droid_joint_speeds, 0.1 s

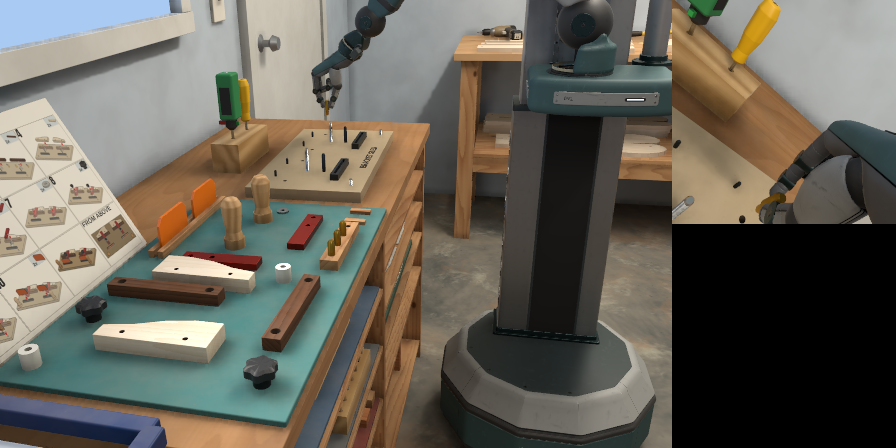R joints 100 38 102 2 -3, -31 -605 912, -3 -2 -100, -14 -99 2, 0, tips 16 36 124, 17 57 125, 6 45 62. Torso joints 636. Base. Camera 1604 -180 1284, -89 -22 -39, -23 97 -3

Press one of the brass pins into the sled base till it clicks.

[0.07, 0.30, -0.11, -0.20, -0.02, 1.00, 0.000, 0.000, 0.000, 0.000, 0.000, 0.000, 0.000, 0.000, 0.000, 0.000, 0.000, 0.000, 0.00]
